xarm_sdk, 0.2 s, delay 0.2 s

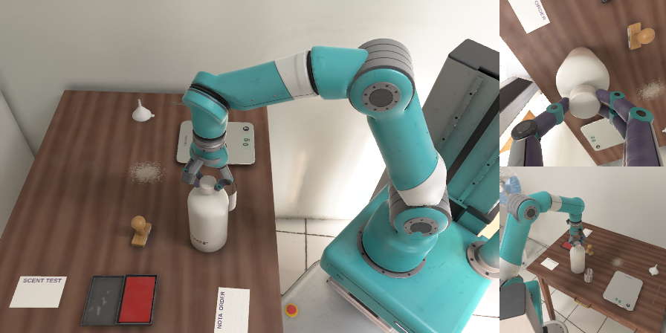R 279 -338 214, 1 -3 -100, 38 -93 3, 26, tips 0 -20 121, 10 20 123, -10 21 123. Camera 623 54 873, -50 -42 -76, -69 72 6
arm.set_servo_cartesian([279.2, -338.1, 213.8, 178.3, 0.2, 22.1])
arm.set_gripper_position(206)
arm.move_thumb(0.0, -19.5, 121.2)
arm.move_index(9.7, 20.4, 122.7)
arm.move_middle(-9.7, 20.8, 122.7)

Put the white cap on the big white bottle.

arm.set_servo_cartesian([279.5, -337.3, 210.5, 178.4, 0.1, -25.9])
arm.set_gripper_position(89)
arm.move_thumb(0.0, 5.9, 109.8)
arm.move_index(9.7, -2.5, 113.8)
arm.move_middle(-9.7, -2.0, 114.7)
